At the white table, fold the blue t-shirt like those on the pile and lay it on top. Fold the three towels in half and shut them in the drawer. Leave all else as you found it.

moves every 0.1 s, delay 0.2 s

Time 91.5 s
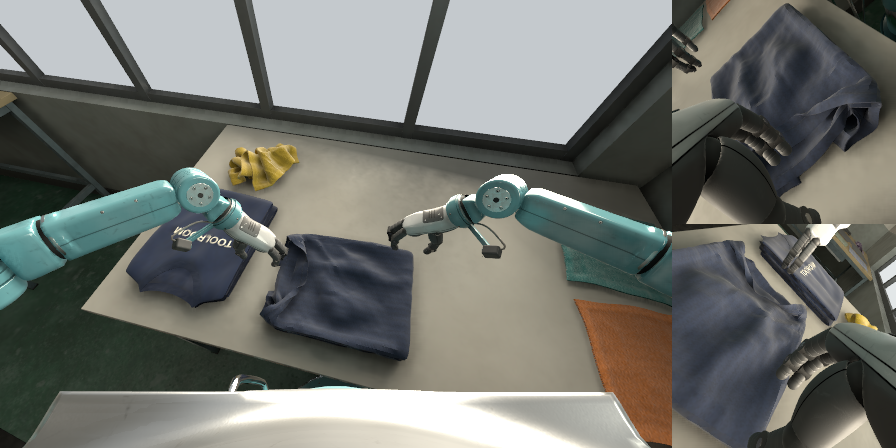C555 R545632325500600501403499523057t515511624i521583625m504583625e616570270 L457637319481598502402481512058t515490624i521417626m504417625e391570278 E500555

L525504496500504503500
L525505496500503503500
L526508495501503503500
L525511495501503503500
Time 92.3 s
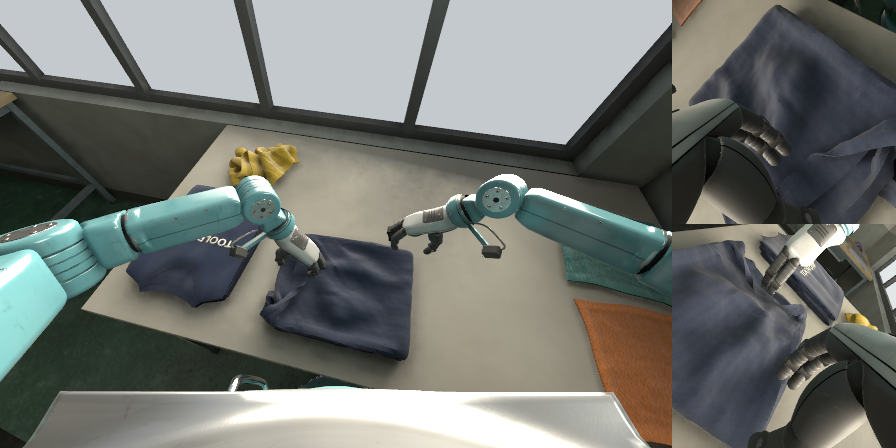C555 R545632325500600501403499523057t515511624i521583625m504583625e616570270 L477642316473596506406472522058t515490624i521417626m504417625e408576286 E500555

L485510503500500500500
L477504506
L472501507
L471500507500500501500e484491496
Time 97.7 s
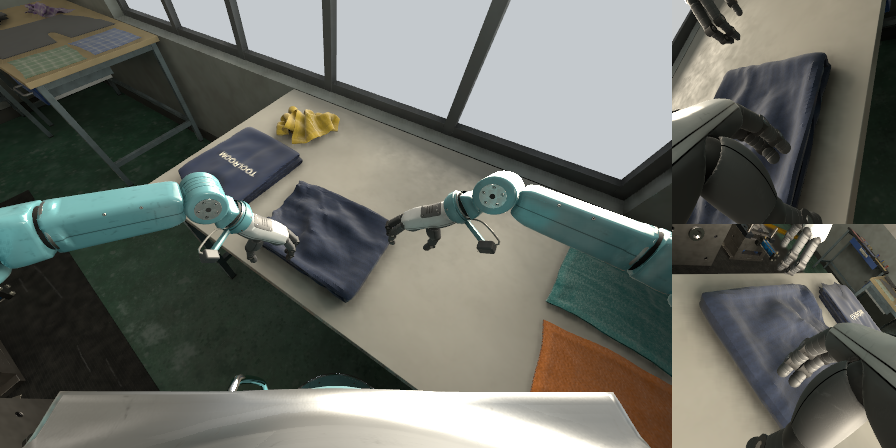C555 R544633328499600500404499528065t515507624i521587625m504587625e614570271 L464635320483598495406482471064t515492624i521414626m504414625e391563281 E500555

R499501508500503500500 L523498501501481498500
R499501507500502500500 L522498501501481498500
R499501507500502500500 L520498501501482498500
R498502507500503500500 L520498501502482498500
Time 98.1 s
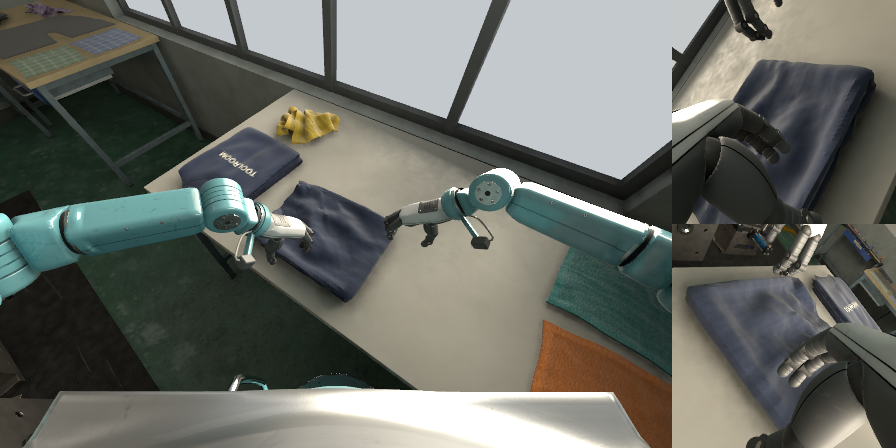C555 R544634332500600500405500532065t515507624i521587625m504587625e613571273 L474634321488599493417486446064t515493624i521414626m504414625e395568283 E500555

R498502507500503500500 L519499500502481499500
R498501506500502499500 L518499498501481499500
R498501507500502499500 L517499498501482499500e517512504
R498502506500503500500 L516500497502482499500e518512503
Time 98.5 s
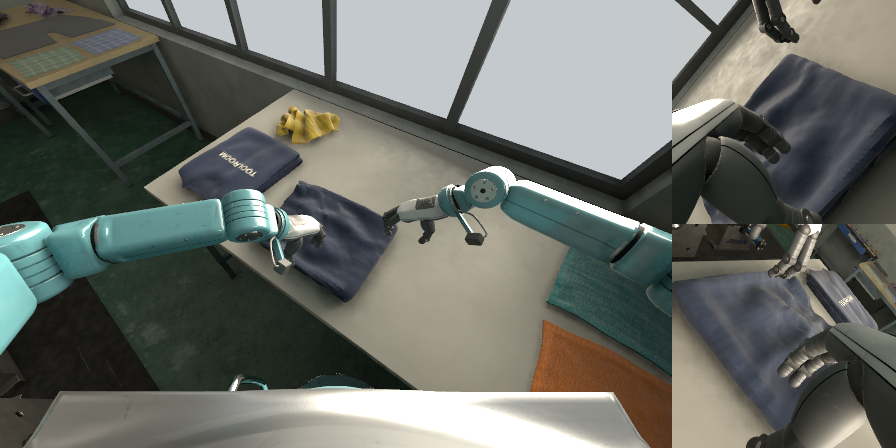C555 R543634334499600500407500536065t515507624i521587625m504587625e611572274 L483633322493599492434489425064t515493624i521414626m504414625e401574284 E500555

R499502506500503500500 L515499497502481499500
R498502506500502500500 L513499495502481499500
R497502506500502500500 L512500494501482499500
R497502505500503500500 L512500494501482500500
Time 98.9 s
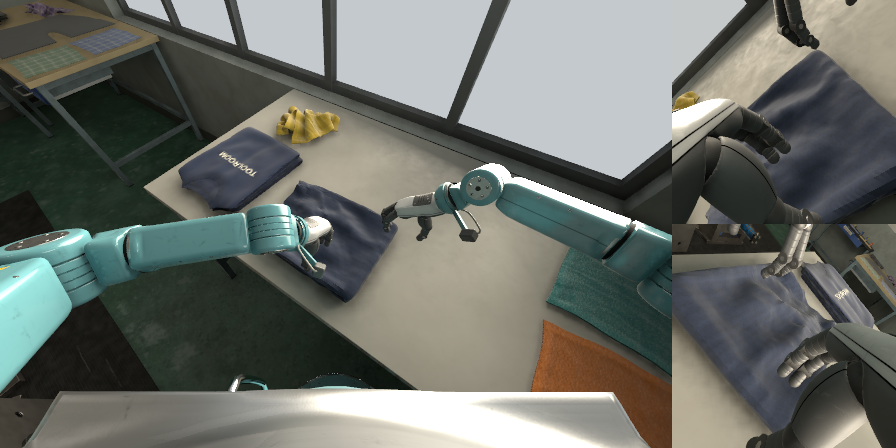C555 R543635337500600500408500539065t515507624i521587625m504587625e609572276 L490633320497600493457492410064t515493624i521414626m504414625e409579285 E500555

R498501505500503500500 L511501494502482500500
R498502505500502500500 L511502493502482500500
R498502506500502500500 L510502493501482500500e524507502
R497502506500502500500 L510502494501481500500e524504503
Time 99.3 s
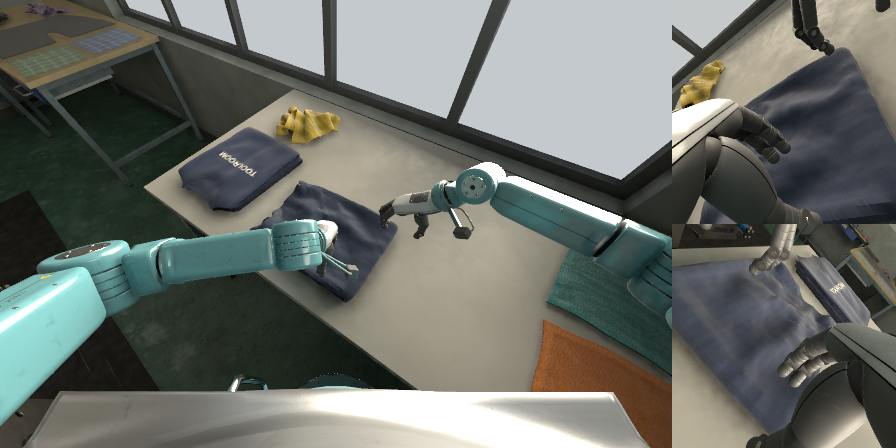C555 R541635340500600500410500543065t515507624i521587625m504587625e608573277 L495633318499600494483494402064t515493624i521414626m504414625e418586284 E500555

R498502506501502500500 L510502495501481500500e525506500
R497502505501502500500 L510503494501482501500
R497502504500502500500 L510503494501482501500
R497502505500503500500 L509504494501482500500
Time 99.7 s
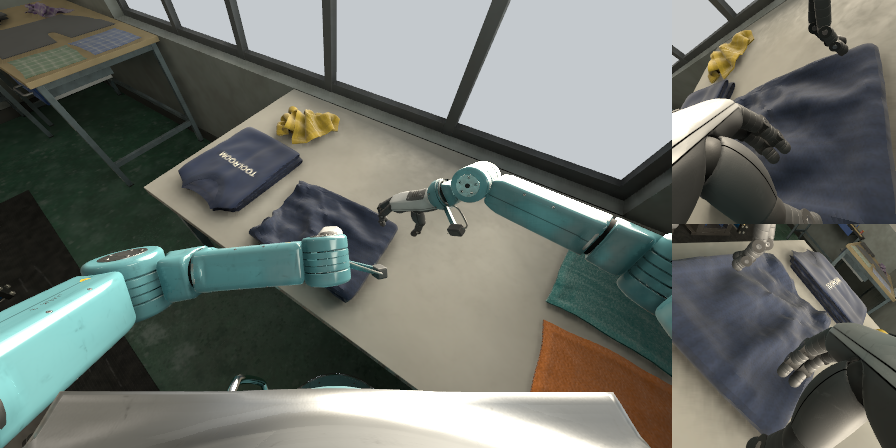C555 R540636342500600500411500545065t515507624i521587625m504587625e606573278 L500634315501600496511496401064t515493624i521414626m504414625e429589284 E500555

R497503506 L509504494501482500500
R497503505500502500500 L509505494501482501500
R497502505500502500500 L509505495501482501500e526504494
R497502505500502500500 L511505494501483500500e522481518
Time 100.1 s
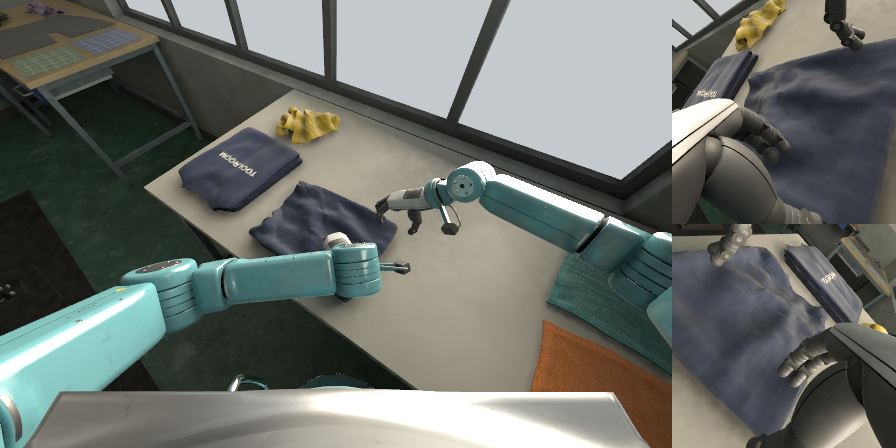C555 R539638344500600500412500548065t515507624i521587625m504587625e604574280 L504635313501600498537497407064t515493624i521414626m504414625e440593281 E500555

R497502504500502500500 L508505495501483500500e519467531
R497503504500502500500 L504505498501482501500e520471523
R497503504500502500500 L505506497500482501500e522481511
R497502504 L505505496500484501500e520487505
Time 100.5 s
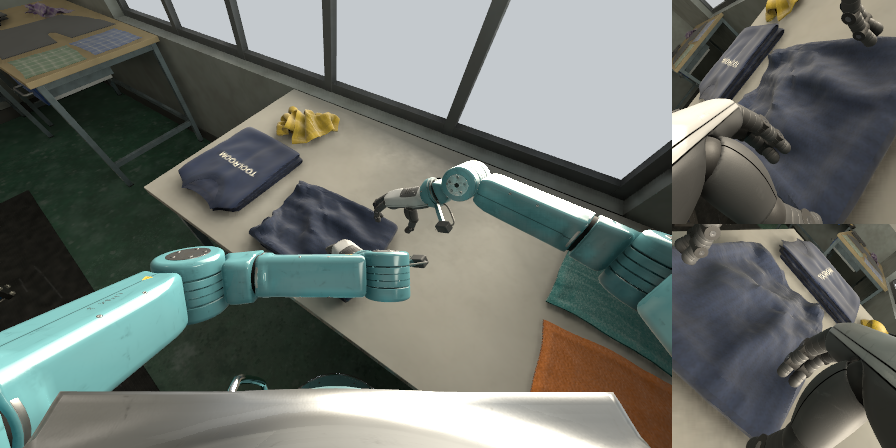C555 R538638346500600500414500551065t515507624i521587625m504587625e602575281 L508637311501600500560499420064t515493624i521414626m504414625e450587286 E500555

R497502503500501500500 L504503497500488500500e514492503
L502502499500492500500e508495501
hold
hold
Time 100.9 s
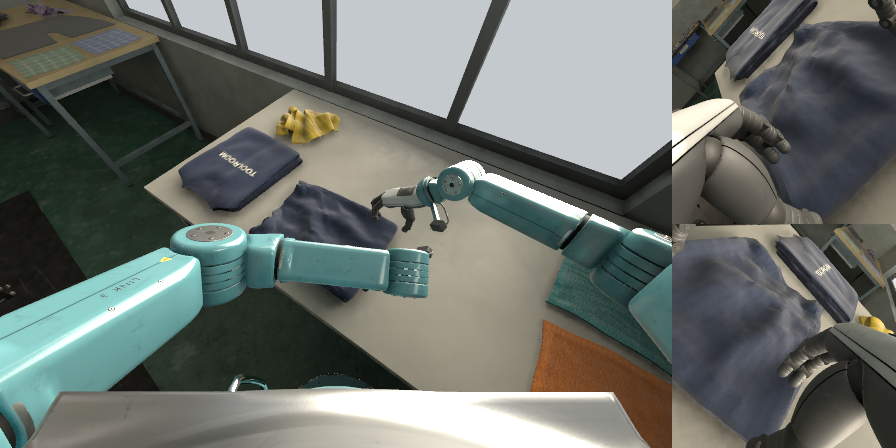C555 R536639348500600500415500553065t515507624i521587625m504587625e600575282 L509639309500600500577500436064t515493624i521414626m504414625e458581289 E500555

hold
hold
R500503501501501501500t500506500i500494500m500495500 L500503500t500495500i500504500m500505500
R500507502 L500507499500501501500
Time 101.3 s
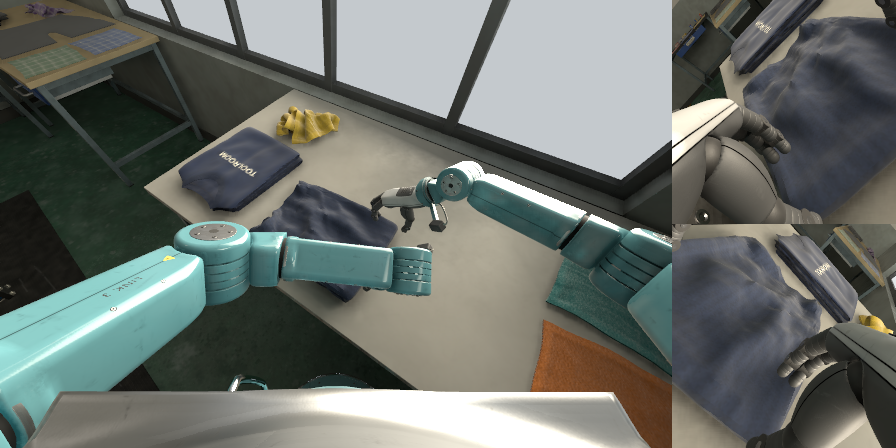C555 R536640348500600500415500553065t515507624i521587625m504587625e600576282 L510640309500600500579500438064t515493624i521414626m504414625e459580289 E500555

R500511502502501502500t500506500m500495500 L500510499501501502500i500504500m500505500
R500513502502501503500t500502500m500499500 L499513499502500503500t500499500i500501500m500501500e505508492
R500514501502501503500t501508500i499495500m500498500 L499514500502500502500t500494500i500504500m500502500e504510491
R499514501502501502500t500501500i500499500m500499500 L499514500502500502500t500499500i500502500e504509491
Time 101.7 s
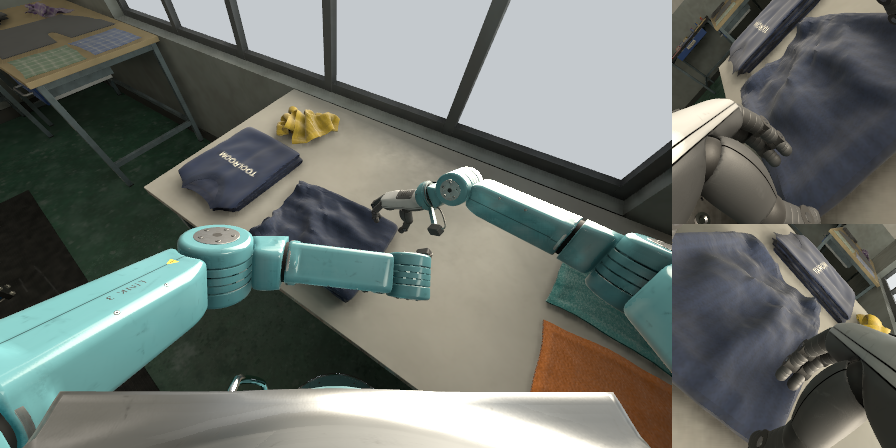C555 R536643349498600502416497554054t515512624i521581625m504582625e599577281 L509643309498600501578502438055t515488625i521418626m504419626e460581288 E500555

R500515501501501502500t501508500i500494500m500496500 L500514500t500496500i500503500m500503500e504508491
R500514502501500502500t500497500i500501500m500499500 L500514500501500502500t500501500i500501500m500501500e504509491
R500511501 L500511500e503508492
R499507500i500503500 L500508500m500499500e502506493
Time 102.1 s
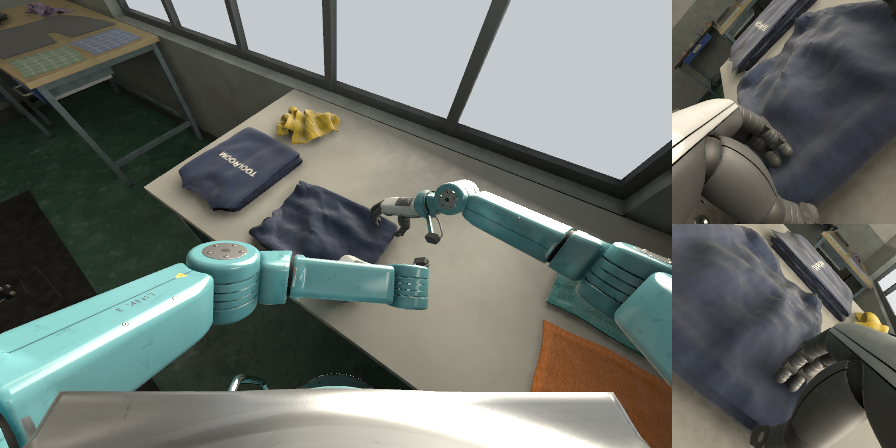C555 R536649349494600504417493555046t515517624i521577625m504579625e598580280 L509649309495600504578506438050t515485625i521420626m504421626e461585284 E500555

R499503500t500498500
R500502500
hold
hold
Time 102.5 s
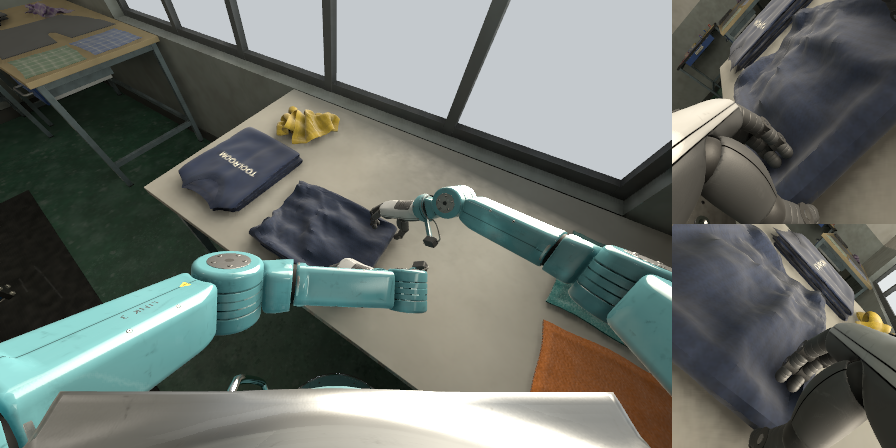C555 R536652350494600504417492555051t515514624i521579625m504580625e596582279 L509652309494600504578507438051t515486625i521421626m504420626e463588282 E500555

hold
R500501500 L500501500
R500502500 L500502500
R500502500 L500503500
R500502500
R500502500
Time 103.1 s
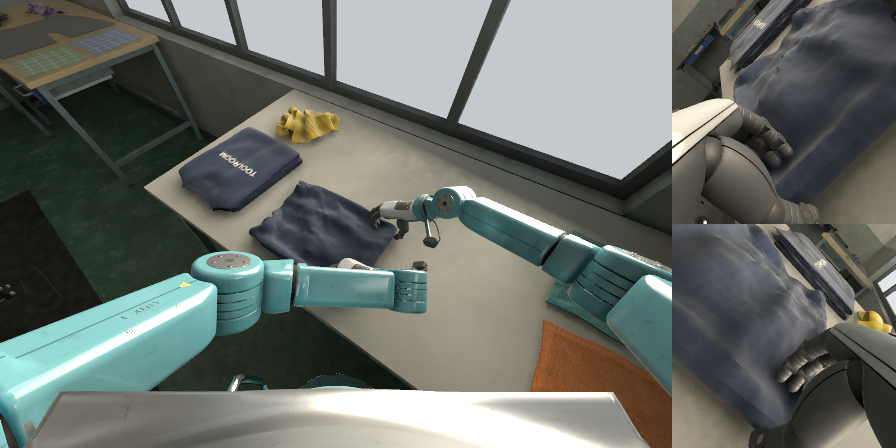C555 R536652350494600504417492555051t515514624i521579625m504580625e596582279 L509652309494600504578507438051t515486625i521421626m504420626e463588282 E500555

R500502500 L500501500
R500502500m500501501 L500502500
R499502500
Li500499500
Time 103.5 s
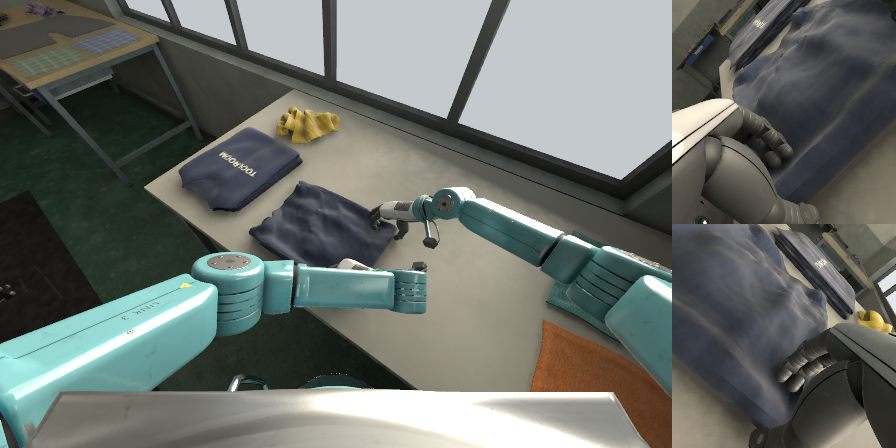C555 R536653350494600504417492555051t515514624i521579625m504580625e595582279 L509653309494600504578507438051t515486625i521421626m504421625e463588281 E500555

hold
R500501500500500500500
Ri500501500 Lm501499500
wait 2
Rm500501500
hold
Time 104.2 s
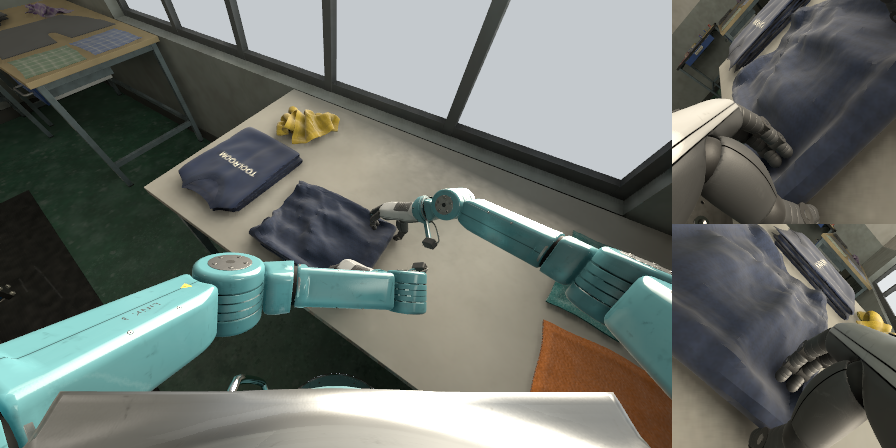C555 R536653350493600505417492555051t515514624i521580625m504580625e595583279 L509653309494600504578507438051t515486625i521420626m504420625e463588281 E500555

hold
Lm499499500
hold
Li501500500m499500500
L499501500
Li501500499
Rm500500499
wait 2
Rm500500501 Li499500500
hold
Li499500501
hold
Lm501500500
R500502500 L500502501
hold
R500503500 Li500499500
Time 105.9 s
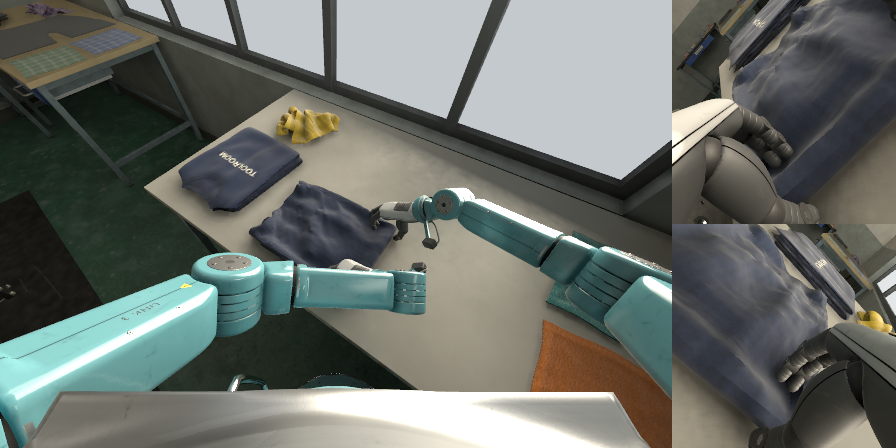C555 R536653350493600505417492555051t515514624i521580625m504580625e595583279 L509653309494600504578507438051t515486625i521420625m504420625e463588281 E500555

L500502500
Lm500499501
Ri500500501
R500503500 L500502500
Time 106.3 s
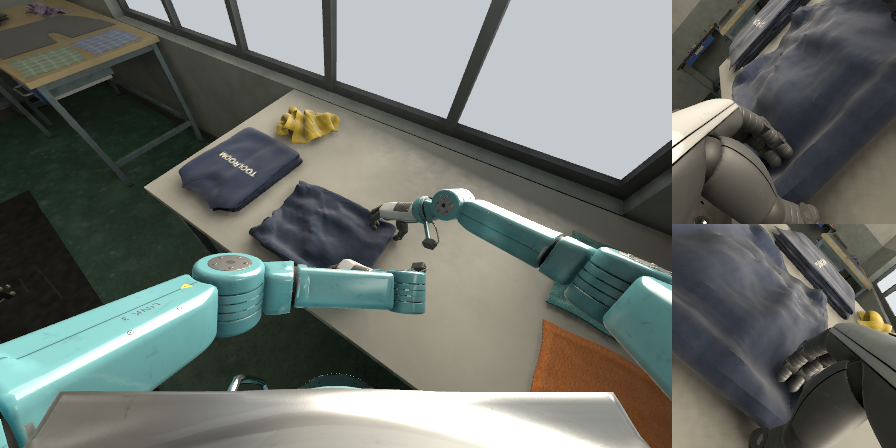C555 R536654350493600505417492555051t515514624i521580625m504580625e595583279 L509653309494600504578508438051t515486625i521421625m505420625e463588281 E500555

hold
Ri500501500
Rm499501501 Lm499499500
hold
Ri500502500
hold
Rt500505500i500495500m500495500 Lt500495500i500504500m500504500
Li500505500
Rt500505500i500494500m501495500 Lt500495500i500505500m500505500
Rt500504500i500493500m501495500 Lt500495500i500505500m500505500
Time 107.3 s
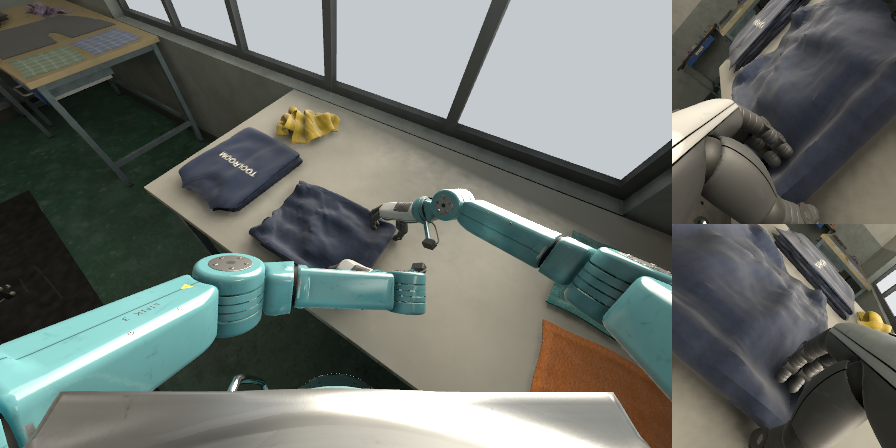C555 R536654350493600505417491555050t515514624i521579626m504579625e595583279 L509654309494600504578508438050t515486625i521421625m504421625e463588281 E500555

Rt500504500i500493500m500495500 Lt500496500i500505500
R502504499t500504500i500493499m500495500 L501503499t500496500i500505500m500505500
Rt500504500i500492499m500495500 Lt500496500i500506500
Rt500504500i500492499m500495500 Lt500496500i500506500m500504501
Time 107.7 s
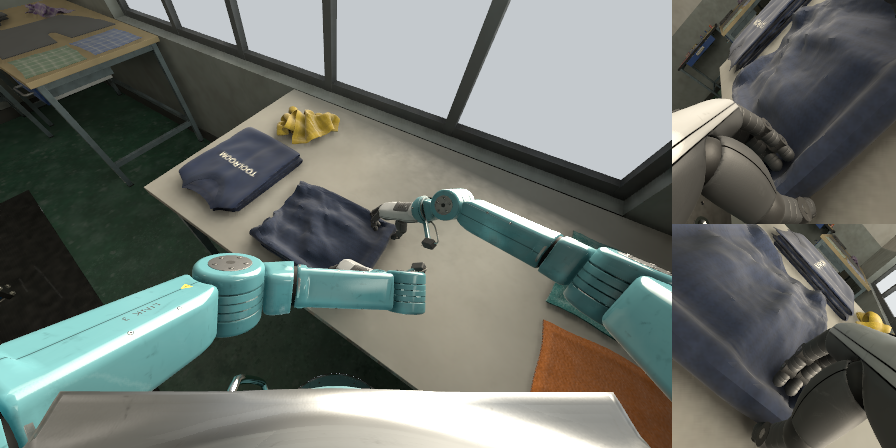C555 R535653350493600505417491555039t515520624i521573626m504574625e595583279 L509653310493600505578508438039t515480625i521425626m504425625e463588281 E500555

Rt500504500i500494500m500495500 Lt500495500i500506500m500504501
Rt499504500i500494500m500495500 Lt500495500i500507500m500505500
Rt499505500i500493500m500495500 Lt500495500i500507500m500506500
Rt500505500i500492499m500495500 L501503499t500495500i500508500m500506500
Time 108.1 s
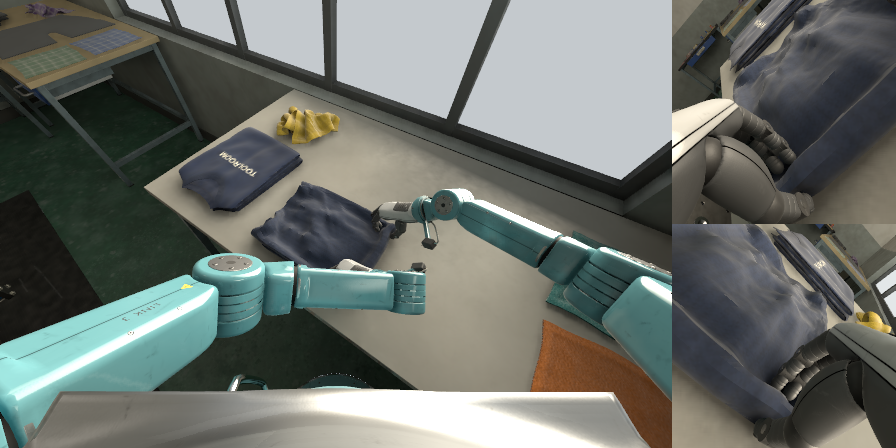C555 R535653350493600505417491555030t516523625i521567626m504568625e595583279 L509653310493600505578508438032t515476625i521429626m504429626e463588281 E500555

Rt500506500i500491499m500495500 Lt500494500i500508499m500506500
Rt500507500i500497499m500495500 L501503499t499494499m500506499
Rt500507499m500495500 Lt499493499i500503499m500506499
R502504499t500508499m500495500 L501503499t499492499m500501499
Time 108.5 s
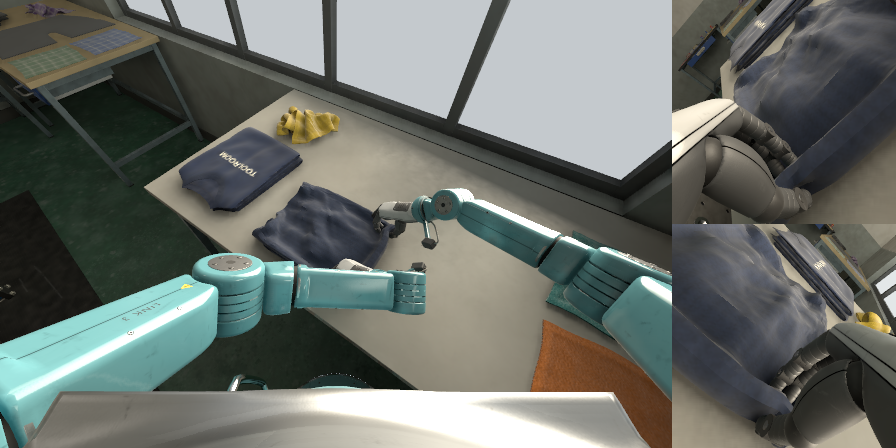C555 R535653350493600505417491555022t515526625i521563626m504564625e595583279 L509653310493600505578508438023t516472625i521435627m504433626e463588281 E500555

Rt500508499m500499499 Lt500491498i500508498m500503499
Lt501482494i499515496m501507498
Rt500507500 Lt502474489i499521492m501511496
Rt499507499m500500501 Lt502476490
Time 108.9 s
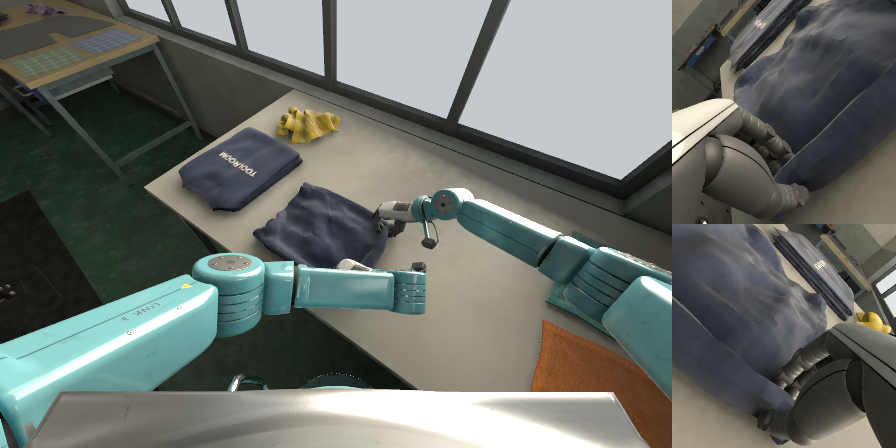C555 R535653350493600505417491555016t516531625i521562626m504562626e595583279 L509653310494600505578508438018t515467625i521436626m504434625e463588281 E500555

Rt499507499m500501500
Rt500506498i500497499m500499500 Li499516494
Rt501515495i499490497m500496498
Rt502523490i499484494m500492497
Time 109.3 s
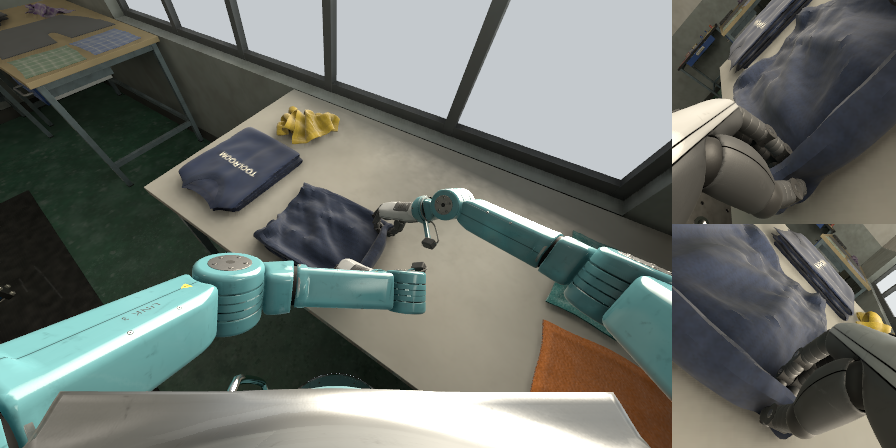C555 R535653350493600505417491555013t515535625i521563626m504563625e595583279 L509653310494600505578508438008t517462623i521441625m504438624e463588281 E500555

Rt502526489i499482494m500491497 Lm500508497
R502503500i499484494
Rt502523490
hold
R501504500i499484494
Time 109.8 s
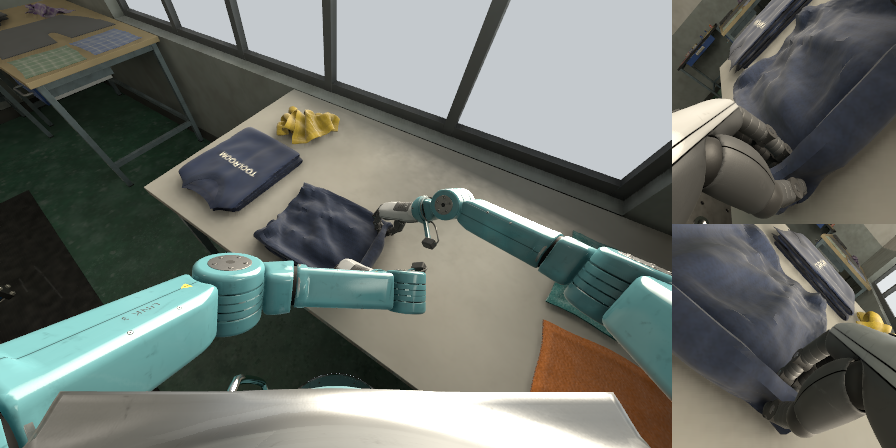C555 R535653350493600505417492555005t516540624i521560625m504561624e595583279 L509653310494600505578508438008t517462623i521441625m504438625e463588281 E500555

hold
hold
R502503500
hold
hold
hold
hold
hold
hold
hold
hold
hold
hold
hold
hold
hold
Li499517494
hold
hold
Lt501478491m500508497
L501503499
hold
hold
Li498517493
Lm501509497
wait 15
R501496501501500501500 L500496500501501501500
R500488502502500503500 L499488501502501503500
R497479503502500505500t503524489 L497479503504502504500t501477490i497517493e500486513
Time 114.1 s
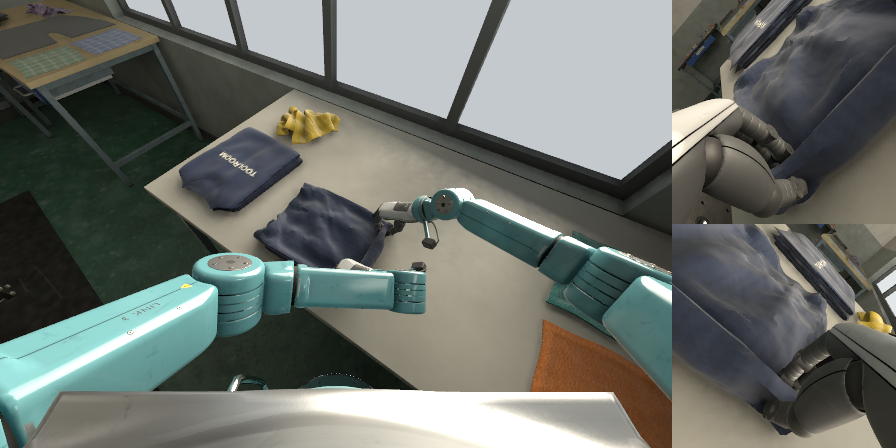C555 R535653350493600505417492555005t515540624i520559625m504561624e595583279 L509653310494600505578508438007t517462623i523441625m505439625e463588281 E500555

R495472504503500505500 L496472504505502504500e503468526
R493470506504500506500 L492470506505502505500e505457530
R492470508504500506500 L491470507504502506500e507456526
R491470508503500506500 L490470507503501506500e506459521
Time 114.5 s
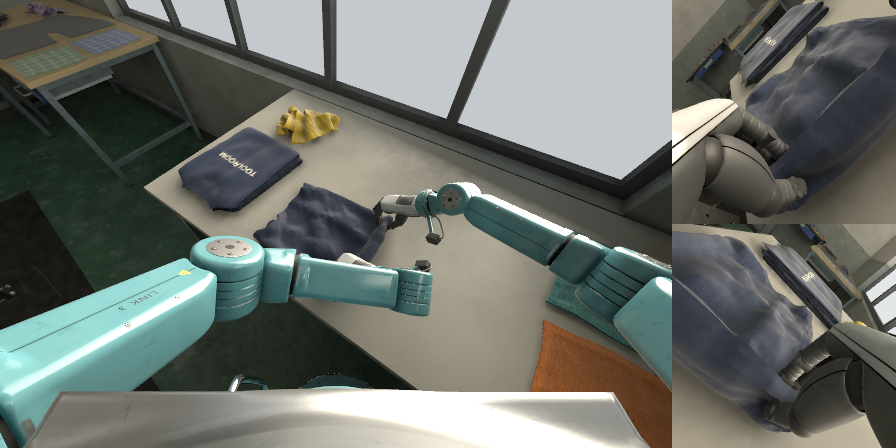C555 R534645351487599508417485554005t515540624i520559625m504560624e598581278 L507645311489599510576515437006t517462623i521441625m505440625e463582287 E500555

R490470507503500505500 L490471507503501505500i500518493e504463517
R491470507503500504500 L491471507503501504500e502466513
R491470507503500503500 L492470506502501503500e500466511
R492470507502500503500 L492470506502501503500e498465510
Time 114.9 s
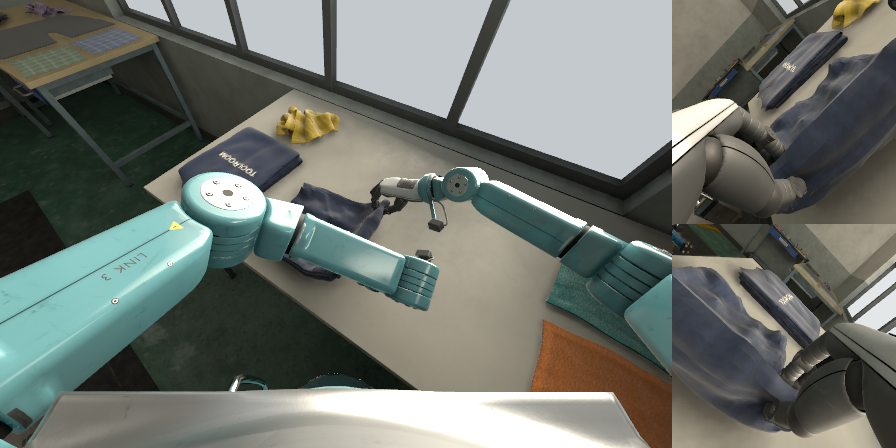C555 R530632354479597513419475553005t515540624i520559625m504561624e600578279 L503632314482597517573525436006t517462623i521441625m505440625e465564297 E500555

R492471506501500503500 L491470507502502503500e498468508
R491470507502501503500 L491470507502502503500e495469507
R491470506502501503500 L491470506501501503500e495470505
R491470506502500503500 L491470506501501503500e495471504
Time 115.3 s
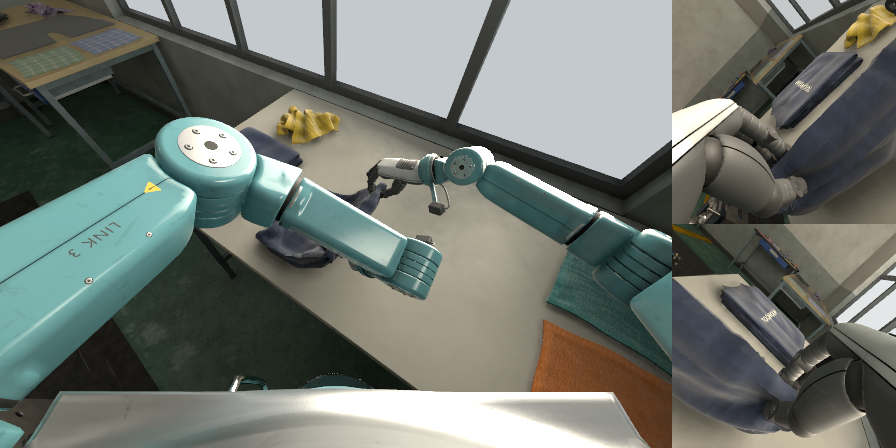C555 R526619357475595516420470552005t515540624i520559625m504561625e601575281 L499619317478595521570530436006t518462623i523441626m505440625e464549301 E500555

R492470506501500502500 L491470506502501502500e494471503
R492470506501501502500 L492471506502501502500e493472502
R492470506502501502500 L492470506502501502500e494471500
R493470505502500503500 L492469506502501503500e494472499
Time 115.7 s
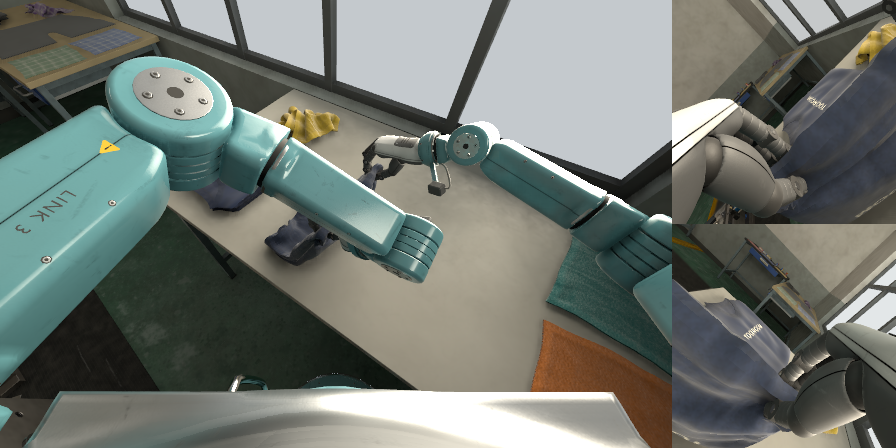C555 R522606360472594519422466552005t515540624i520559625m504561625e601571284 L495606320475594524568534435006t518462623i523441626m505440625e462537303 E500555

R493469505502500503500 L492470506502501503500e493471498
R493470505 L492470505e493472497
R492469506501501502500e498493504 L493470505502501502500e492473496
R493469505502501503500e496489507 L493470505502501502500e493475495
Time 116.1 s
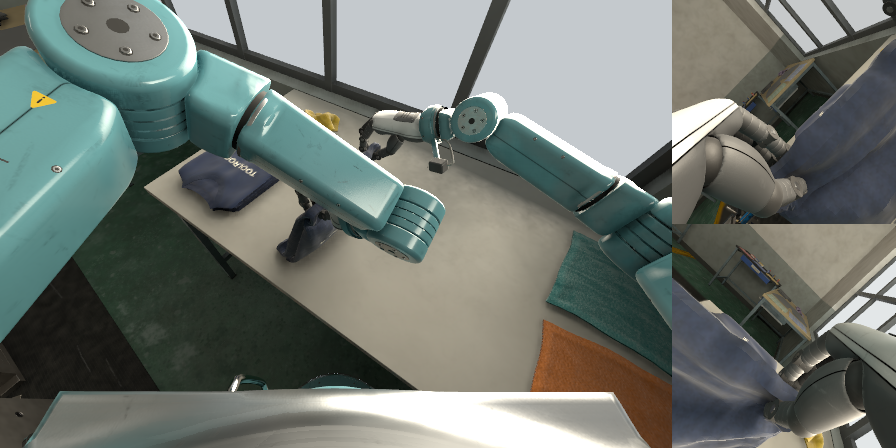C555 R519593362468592521424462552005t515540624i520559625m504561625e600567287 L491593322473592527566538435006t517462623i523442626m505440625e459524303 E500555

R494470505502500503500 L493469505502501503500e492474494
R494469505502500502500 L493469505502501502500m500508497e492475493
R493470505501501502500 L493470505502501502500e492478493
R493469505502501502500 L493469506502500502500e491477492
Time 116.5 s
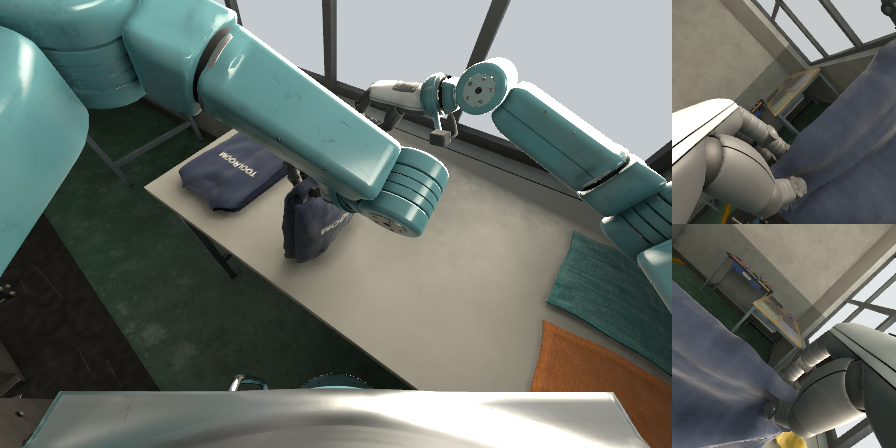C555 R516580365465591524425458552005t515540623i520559625m504561625e598562290 L488580325471591530564542435006t517462623i523442626m505440625e456513301 E500555

R495470504502500502500 L494470504502500502500e492477491
R496476503501500502500 L495476503502501502500
R497484502501500502500 L497483502
R498492501 L499492502
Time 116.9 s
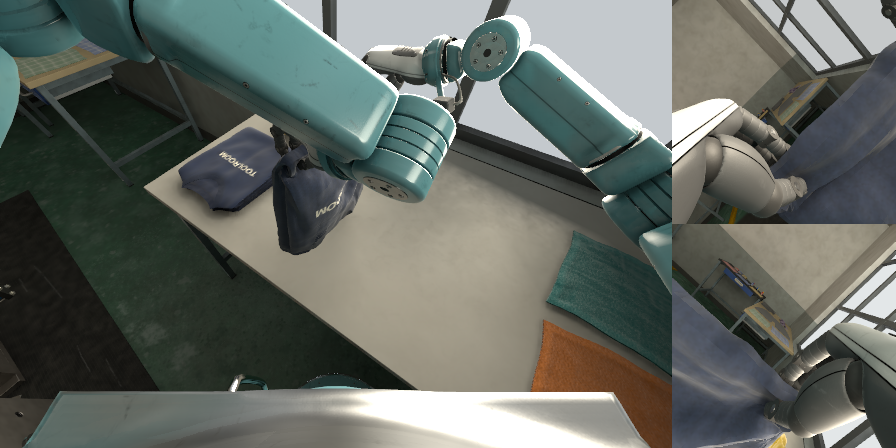C555 R513567367463589526427455551005t515541623i520559625m504561625e596557294 L485567327468589532562545436006t517462623i523442626m505440625e452503297 E500555

R500497501 L500498501
hold
hold
hold
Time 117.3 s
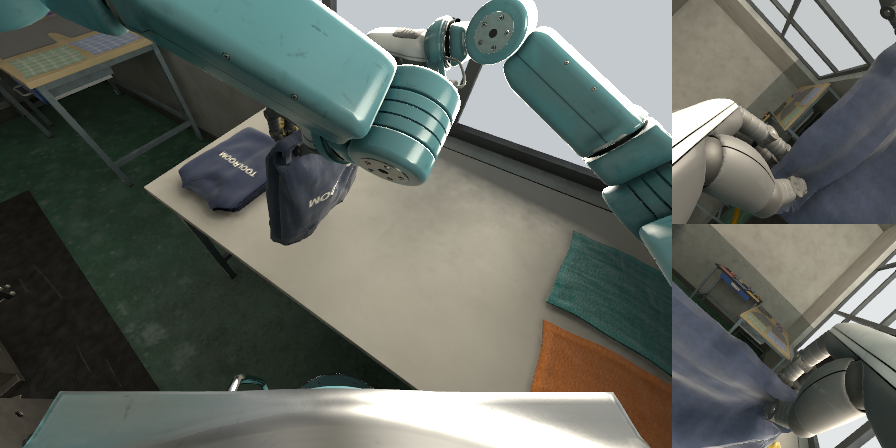C555 R512562367462588527428453551005t515541623i520559625m504561625e595555295 L484562328468589533561546436006t517462623i523442626m505440625e450500296 E500555

hold
hold
hold
hold
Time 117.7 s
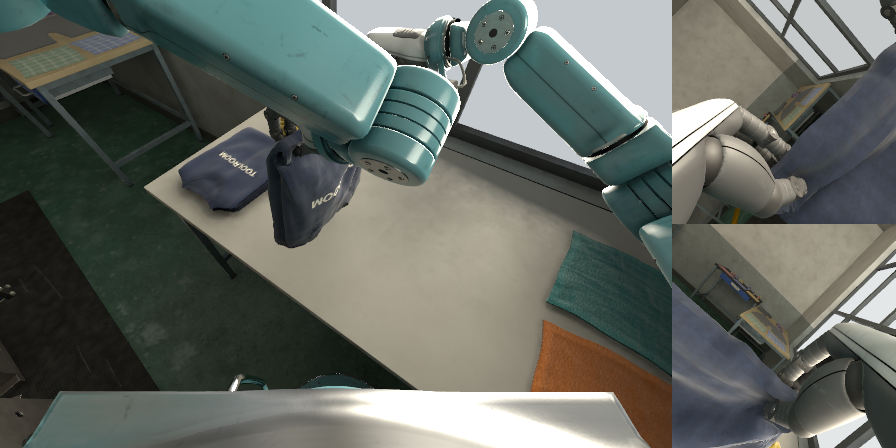C555 R512562368461588527428453551005t515541623i520559625m504561625e595555295 L484562328468589533561546436006t517462623i523442626m505441625e450501296 E500555

hold
hold
Lt501477490
hold
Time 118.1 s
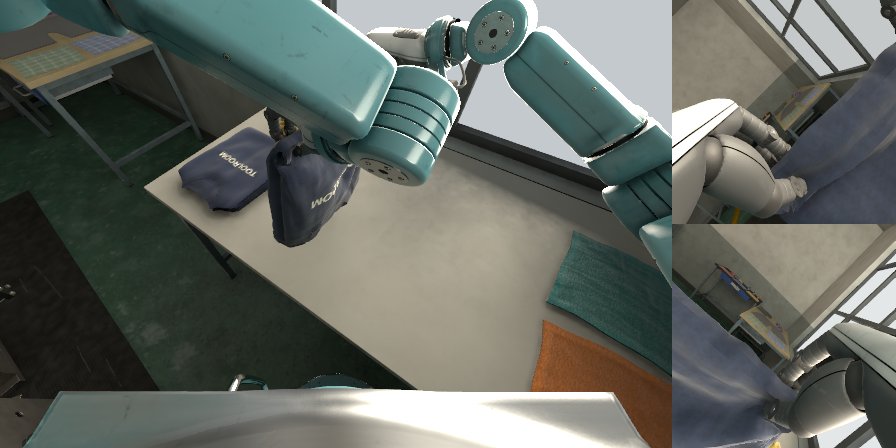C555 R512562368461588527428453551005t515541623i520559625m504561625e595555295 L484562328468589533561547436006t517462623i523442625m505441625e450501296 E500555

hold
hold
hold
hold
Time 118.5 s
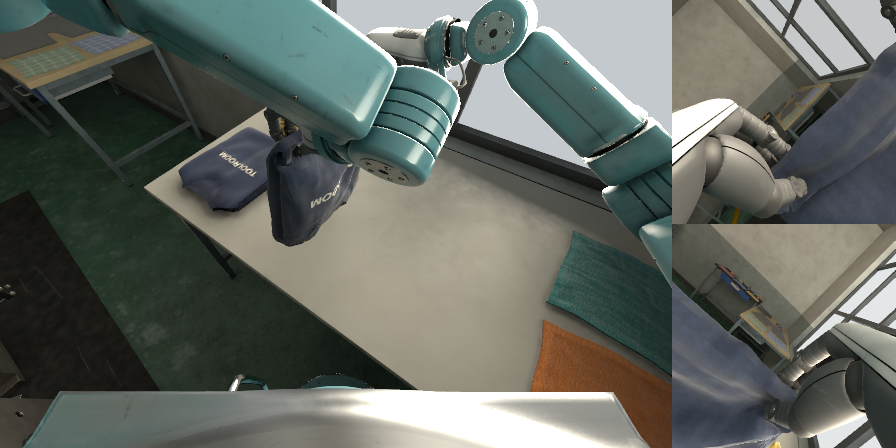C555 R512562368462588527428453551005t515541623i520559625m504561625e595555295 L484562328468589533561547436006t517462623i523442625m505441625e450501296 E500555

hold
hold
hold
hold
